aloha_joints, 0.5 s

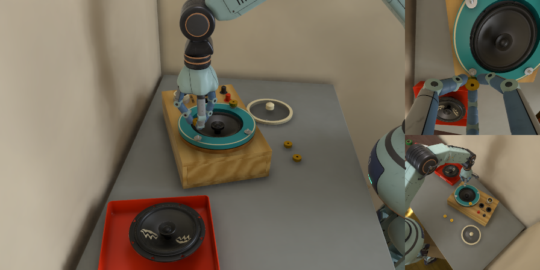R joints -16 36 82 -2 58 -161, 553 158 172, 0 0 -100, -100 3 0, 19, tips 0 -18 146, 15 8 146, -14 9 146. Torso joints 318. Base. Camera 318 918 688, 23 -78 -58, -96 -28 1
[-0.281, 0.630, 1.434, -0.028, 1.004, -2.815, 0.13, 0.000, -0.018, 0.146, 0.015, 0.008, 0.146, -0.014, 0.009, 0.146, 0.318, 0.000, 0.000, 0.000]

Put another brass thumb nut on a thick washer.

[-0.281, 0.653, 1.452, -0.030, 0.962, -2.908, 0.03, 0.000, -0.008, 0.142, 0.005, 0.001, 0.141, -0.004, 0.003, 0.140, 0.318, 0.000, 0.000, 0.000]
